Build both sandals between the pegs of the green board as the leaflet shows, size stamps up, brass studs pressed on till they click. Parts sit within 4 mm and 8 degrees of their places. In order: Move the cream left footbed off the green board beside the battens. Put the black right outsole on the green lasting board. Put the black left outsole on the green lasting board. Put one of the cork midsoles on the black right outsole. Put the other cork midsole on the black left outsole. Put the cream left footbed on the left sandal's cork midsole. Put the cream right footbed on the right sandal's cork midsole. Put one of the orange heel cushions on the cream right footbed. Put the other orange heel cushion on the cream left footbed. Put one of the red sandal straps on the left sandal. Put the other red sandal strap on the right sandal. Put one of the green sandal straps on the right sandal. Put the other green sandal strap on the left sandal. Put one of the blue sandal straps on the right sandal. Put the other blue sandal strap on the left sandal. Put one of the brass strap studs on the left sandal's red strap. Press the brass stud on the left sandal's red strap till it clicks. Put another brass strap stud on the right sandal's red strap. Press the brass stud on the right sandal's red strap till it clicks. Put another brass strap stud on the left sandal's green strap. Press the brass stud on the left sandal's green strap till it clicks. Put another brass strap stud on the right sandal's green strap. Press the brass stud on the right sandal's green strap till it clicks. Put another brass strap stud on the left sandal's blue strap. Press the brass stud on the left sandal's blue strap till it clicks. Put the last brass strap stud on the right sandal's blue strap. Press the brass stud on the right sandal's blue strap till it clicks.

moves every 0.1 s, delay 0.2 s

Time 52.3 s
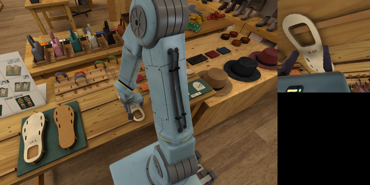C550 R485656348500600500410500457072e508530325

hold
R500500500500500500460
R500500500500500500460
R500500500500500500460
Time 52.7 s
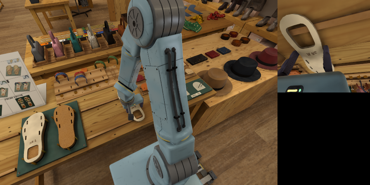C550 R485657348500600500410501457072e507531326

R500500500500500500490
R500500500500500500490
R500500500500500500490
R499498499
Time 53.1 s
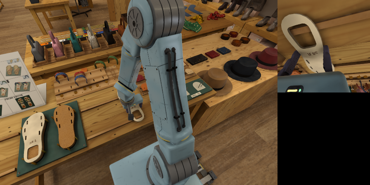C550 R485657348500600500410501457067e507531326

R495489497
R487480494
R473482488
R458489483
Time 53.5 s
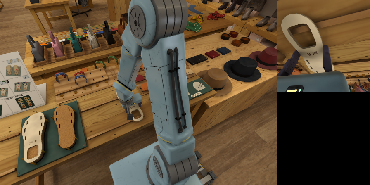C550 R484654347500600500409501458067e508530324

R452494480499501500500
R452496479
R452496479500501501500
R452496479
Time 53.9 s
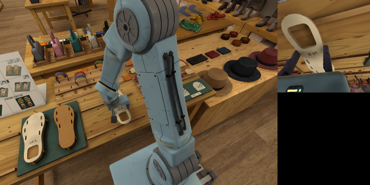C550 R466649339501600500409501458067e502528318

R453496479
R452496480
R453496480500501500500
R453495480e476510496
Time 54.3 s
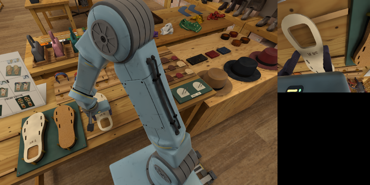C550 R445648330500600500409500459067e491530314

R452495479
R453496480
R453496479500501501500
R455497481
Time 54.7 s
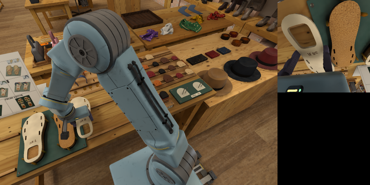C550 R423646321501600500408501460067e479535311

R466503485
R478508491500500500500
R490506496
R497502499
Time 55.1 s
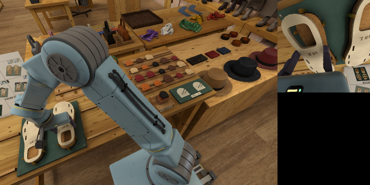C550 R406646314500600500408500461067e468541308

hold
hold
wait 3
R501503501500499500500
R501506502500498500500
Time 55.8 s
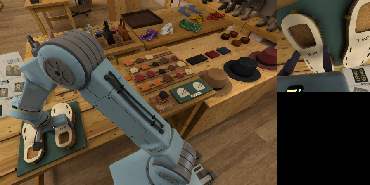C550 R405647313500600500408500461067e466543308

R501508502
R501508501
R500508501
R500507500501500500500
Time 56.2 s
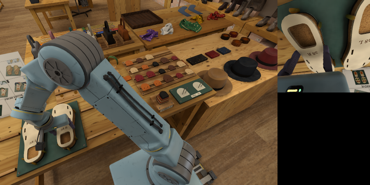C550 R405650314500600500409500459067e465544308

hold
hold
hold
R500500501500500500510
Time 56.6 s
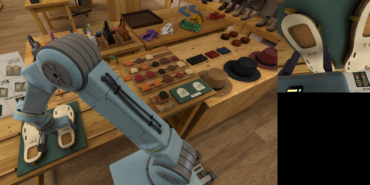C550 R405652314500600501409501459067e464545308

hold
R500500500
hold
hold
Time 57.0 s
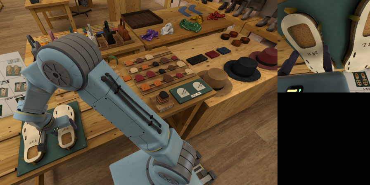C550 R405652314500600501409500459072e464545309

R499499500
R498496499
R498489499
R500482501500499500480
R506482508500496500500
R513488515499493501500
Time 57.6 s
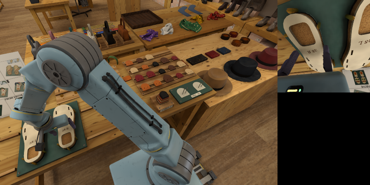C550 R405649314500600501409500459072e465544308

R521495525499488501500
R526501533499484502500
R528503536499483502500
R529503536500483502500
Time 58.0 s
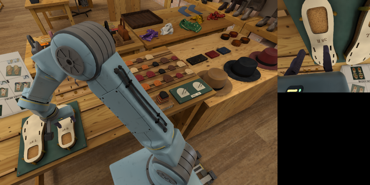C550 R411644322499600500416499446052e471540312

R528503535500483502500
R528503535500483503500
R529503536500483503500
R529503536500483502500
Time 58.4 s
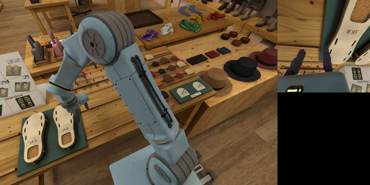C550 R424646338496600498433496426052e482539322

R529504536500483502500e528505527
R528504535500483503500
R529503536500482503500
R528503536501482503500
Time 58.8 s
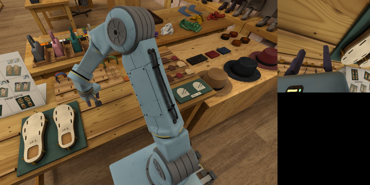C550 R437647354493600496455493411052e493539333

R528503536501483503500
R529503535501483503500
R529503535501483503500
R529503536501483503500
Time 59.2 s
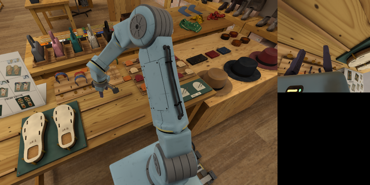C550 R449649369489599495480493402052e506543343

R529504535501483503500
R528504535502483503500
R529503536502483504500
R529503536502483504500
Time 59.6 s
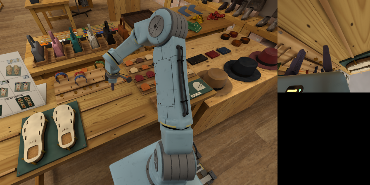C550 R462650385486599493507494400052e520548351

R529503535502483503500
R527504534502483503500
R523503529502486503500
R518502523502490502500
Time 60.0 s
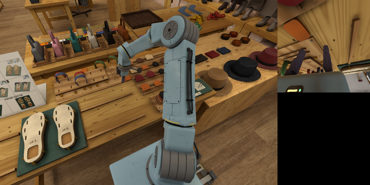C550 R475651401483598491533497406052e532555358

R510501512501494501500
hold
hold
hold
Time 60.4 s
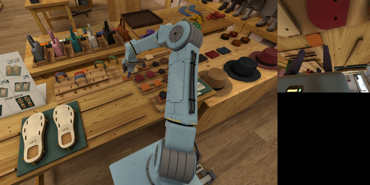C550 R482652409482598491545500411052e539561362

hold
hold
R500507500
R501515500500499500500
R501516500
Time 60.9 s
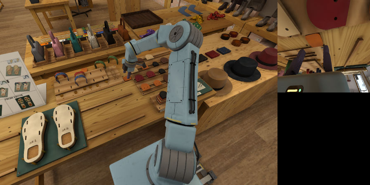C550 R482652409482598491545500411052e539561362

R500512500
R499508501
R499504503
hold
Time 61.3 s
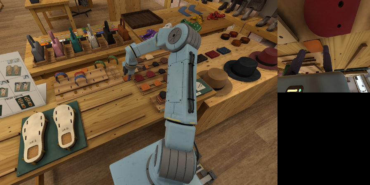C550 R482658409482598491546500411052e538564364

hold
R500500500
hold
R500500500500500500460
R500500500500500500460
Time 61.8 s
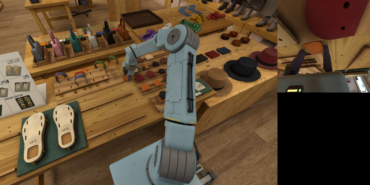C550 R481659409482598491546500411052e538565365

R500500500500500500460
R500500500500500500490
R500500500500500500490
R500500500500500500490
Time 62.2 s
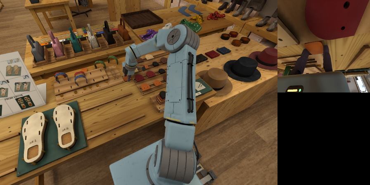C550 R481659409482598491546500411041e538565365

R499498499
R496488494500497500500
R492479487501494500500
R483482473501488500500e497485490
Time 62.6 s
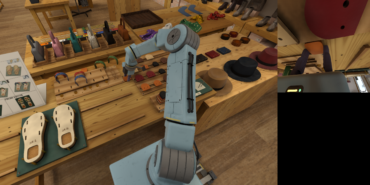C550 R481658409482598490546500411041e538565364

R478491463501484499500
R476496459501482498500
R475495458502481498500
R475496457501481499500
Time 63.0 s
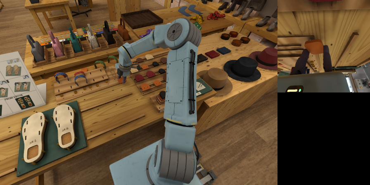C550 R474652396485598489563501422041e536559360

R475496458501482499500
R475496458501482499500
R474496457500481499500
R475496459500482499500
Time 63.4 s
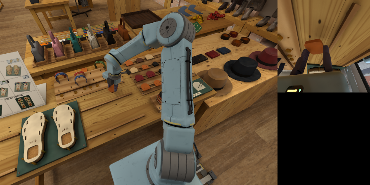C550 R462650378491599488582501443041e528553356

R475496458500482500500
R475496458499482500500e480499497
R475496459499482499500e478501497
R475497459499482499500
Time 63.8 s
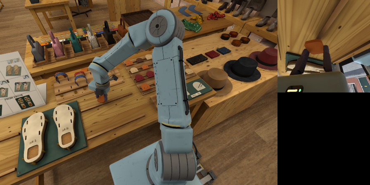C550 R451649359495599486595500469041e519549353

R475496457499481500500
R476496458499482500500
R475496459498482500500
R474496458498481500500
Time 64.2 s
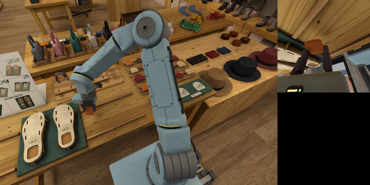C550 R440647341500599484600499497041e508550351

R475496458498482500500
R476496458498482500500
R476497460498482500500
R481503468498486500500
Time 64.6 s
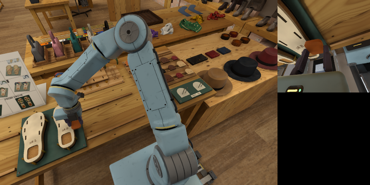C550 R429645322506598482597499525041e495551348

R488508479498491500500
R494507490
hold
hold
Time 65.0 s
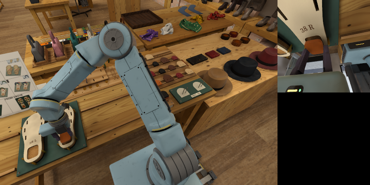C550 R422647310509598481590500543041e483555345

hold
hold
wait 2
R500502502507499503500
R500504504513499506500e498486485
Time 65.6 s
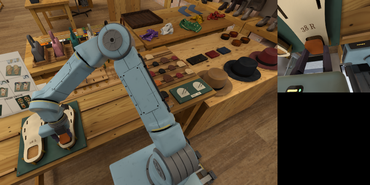C550 R422647310509598481591500542041e482556345

R500505501510499504500
R500506501
R501504498499500500500
R502502496497500499500
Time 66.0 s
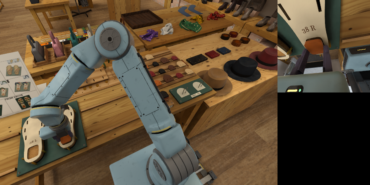C550 R422649311504600494590499543041e481552341

R501502498492500496500
R499503500488500494500
R499502501491500496500
hold
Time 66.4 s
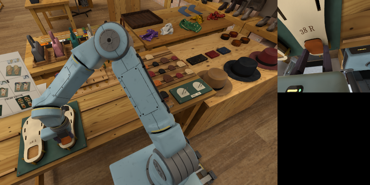C550 R422650310507599488590499543041e481555343

hold
R500501500501500500510
R500501500500500500507
hold
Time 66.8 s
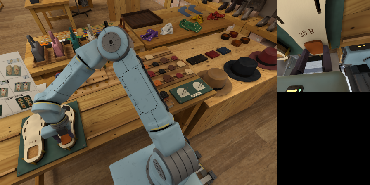C550 R422650310510597480590499543041e481559347

hold
hold
R501499500
R501497501501500500500
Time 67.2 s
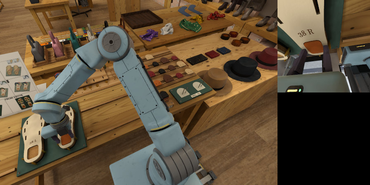C550 R422650310510597480590500544047e481559347

R500490502
R499483505
R498477509
R497476515502501500504
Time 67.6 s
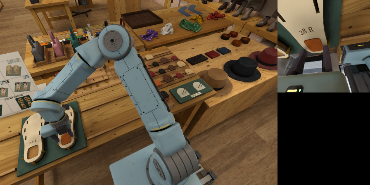C550 R422647311510598481590499544048e482557346

R496483530505502501500
R495492546507503502500
R494497554508503502500
R494498553508503502500
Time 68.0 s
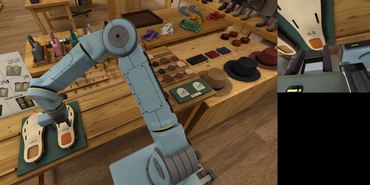C550 R421639321508599486591498542052e487552345

R494499553509503502500e503505506
R494499554509503502500
R493499553508503502500
R493498554508503502500
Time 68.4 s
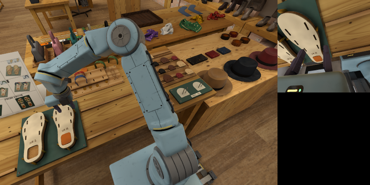C550 R418638345505600498593496537052e490553347

R494499554508503502500
R494499553509503503500
R493498553509503503500
R493498553508503503500e496515510
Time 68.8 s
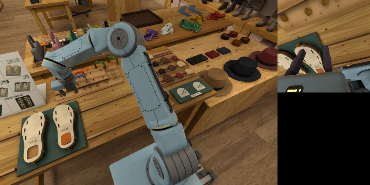C550 R416637366503600508595495532052e489556349

R493499553508502503500e495517511
R494499553508503503500e493517510
R493498553509503503500e491519509
R493499553509503503500
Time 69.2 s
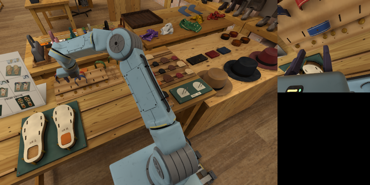C550 R413636392498598521596496527052e487562353

R493499553508503503500
R493500553508502504500
R493506552508502504500
R494514547507502503500
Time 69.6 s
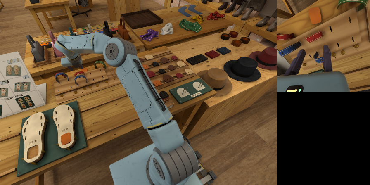C550 R410635416496594533598497522052e482572357

R494524535506502502500
R496530523504501502500
R497530511502500502500
R499527505501500501500
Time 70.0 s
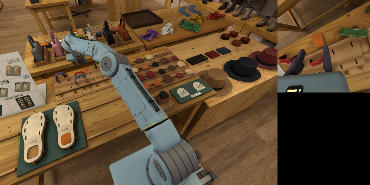C550 R408643434493591542598499518052e474588360

R500516501
R500506500
R500500500
hold
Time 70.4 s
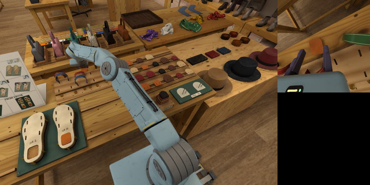C550 R408652436492590543598500518052e473595362

hold
hold
R499508500499499503500
R498515501498498505500
R499516501
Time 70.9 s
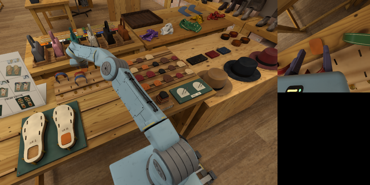C550 R407652436491590543598501518052e473595362

R499513500
R498507500500500501500
R498503500
hold
